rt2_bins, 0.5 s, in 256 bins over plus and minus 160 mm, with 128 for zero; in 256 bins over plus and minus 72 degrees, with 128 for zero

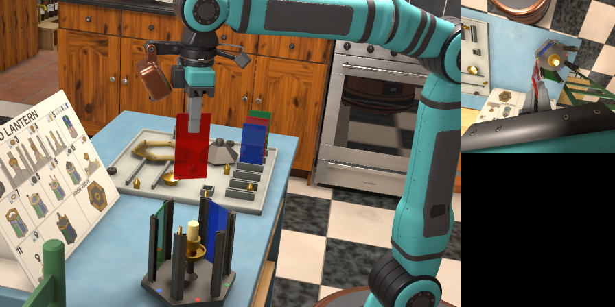R 620 55 321, -1 0 -100, -6 100 0, 4. Camera 789 1118 731, -21 -89 -39, -98 19 8

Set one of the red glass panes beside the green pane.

0 128 128 110 128 128 128 255
